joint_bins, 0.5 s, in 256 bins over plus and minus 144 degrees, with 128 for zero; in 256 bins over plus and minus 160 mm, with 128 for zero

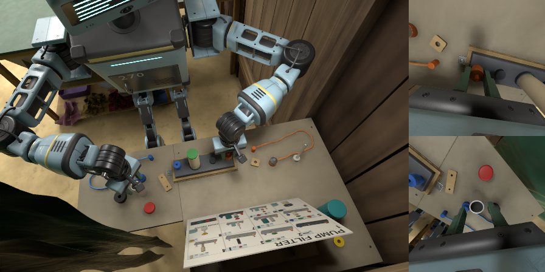R joints 114 27 -93 98 87 -87 16, 498 -95 115, 1 -1 -100, 82 -57 1, 50. L joints 113 57 -101 118 -98 79 -116, 435 260 69, 1 0 -100, 3 -100 0, 29. Torso joints 419. Base. Camera 786 148 889, -48 4 -87, 18 98 -6

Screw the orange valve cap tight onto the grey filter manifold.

128 128 128 128 128 128 128 116 130 128 126 128 128 127 100 47 127 128 128 128
